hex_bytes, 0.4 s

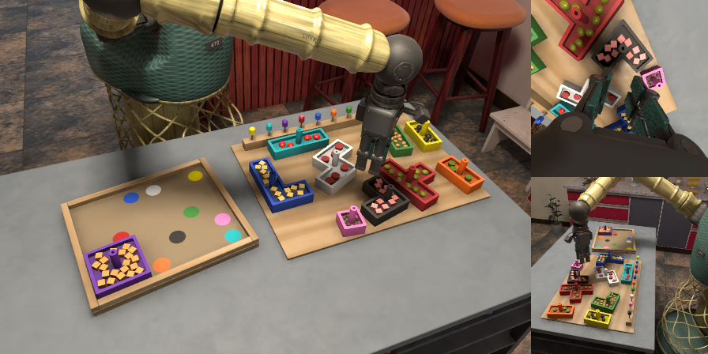R 234 616 709, -1 100 0, -47 -1 -88, 32. Base. Camera 748, 1 69 73, 100 -2 0

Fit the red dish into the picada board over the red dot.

AF2462849800800800B69800800800
